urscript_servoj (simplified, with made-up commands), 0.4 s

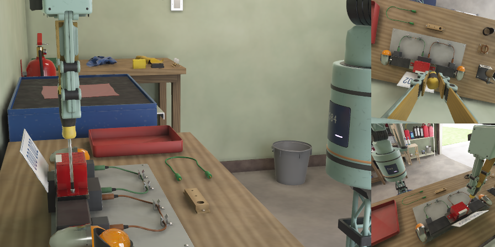R joints -25 52 69 0 59 20, 903 408 236, 0 0 -100, -9 100 0, 32. Torso joints 265. Camera 909 1420 434, -21 -95 -23, -98 22 0
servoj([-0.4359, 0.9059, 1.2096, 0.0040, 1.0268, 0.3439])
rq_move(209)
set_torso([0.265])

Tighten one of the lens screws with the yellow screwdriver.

servoj([-0.4379, 0.9090, 1.2128, 0.0031, 1.0196, 1.0238])
rq_move(255)
